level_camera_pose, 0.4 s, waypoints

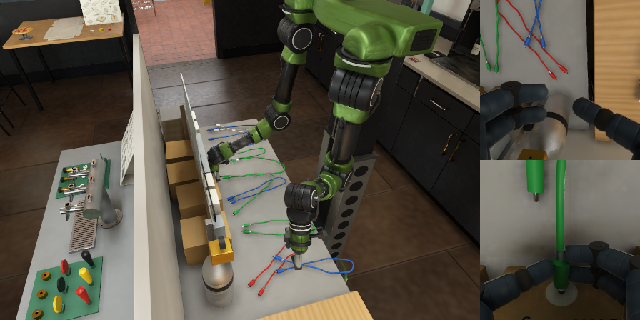R -166 1193 1195, -5 100 -1, 33 0 -95, 7, tips 0 -12 126, 12 11 129, -12 13 130. L 150 878 543, -4 98 17, 5 18 -98, 23, tips 0 20 129, 12 -19 131, -12 -19 130. Base. Camera 1229, -1 66 75, 100 2 0
R459798549495600499533500405007t500500500i500500500m500500500 L538720386496598517505518402023t500500500i500500500m500500500 B500500500

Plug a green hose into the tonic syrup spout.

R453798547495600499533500405000t500515490i500487493m500485491 L538719386496598517505517402023 B500500499
